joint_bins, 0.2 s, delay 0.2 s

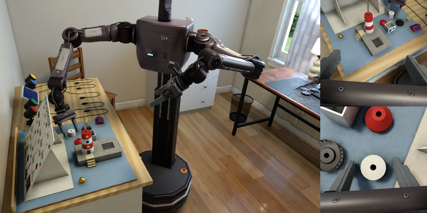R joints 81 65 -125 79 -29 27 -140, 477 -361 28, 15 46 -87, 95 -31 0, 63. L joints 68 66 -55 112 -62 24 -118, 491 128 364, 17 -75 -63, -98 -19 -4, 110. Torso joints 809. Base. Camera 1403 462 879, -82 -28 -50, -35 94 5

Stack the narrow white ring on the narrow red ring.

128 128 128 128 128 128 128 25 128 128 128 128 128 128 128 255 128 128 128 128
